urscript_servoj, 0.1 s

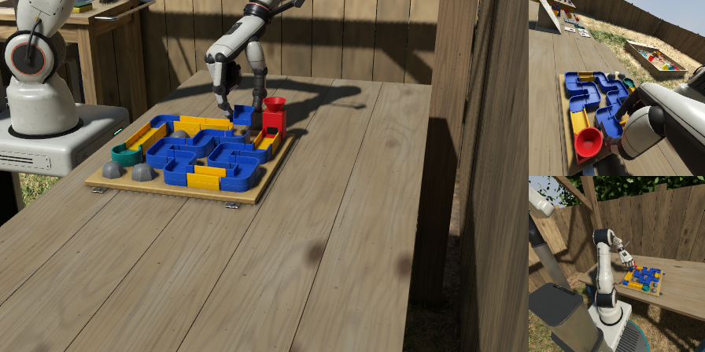R joints -19 21 99 -62 109 129, 541 25 80, 18 -17 -97, -68 -73 0, 28, tips 21 33 177, 21 100 178, 9 64 89, -14 61 80, -31 59 73. Torso joints 388. Base. Camera 971 -1283 545, -26 87 -42, 96 28 -1
servoj([-0.3368, 0.3609, 1.7227, -1.0856, 1.9099, 2.2546])
rq_move(203)
set_thumb([0.021, 0.033, 0.177])
set_index([0.021, 0.100, 0.178])
set_middle([0.009, 0.064, 0.089])
set_ring([-0.014, 0.061, 0.080])
set_little([-0.031, 0.059, 0.073])
set_torso([0.388])
set_base([0.000, 0.000, 0.0000])

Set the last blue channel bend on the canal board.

servoj([-0.3345, 0.3695, 1.7210, -1.0811, 1.9066, 2.2640])
rq_move(231)
set_thumb([0.022, 0.045, 0.175])
set_index([0.023, 0.088, 0.176])
set_middle([0.009, 0.063, 0.089])
set_ring([-0.015, 0.061, 0.080])
set_little([-0.030, 0.059, 0.073])
set_base([0.000, 0.000, 0.0002])
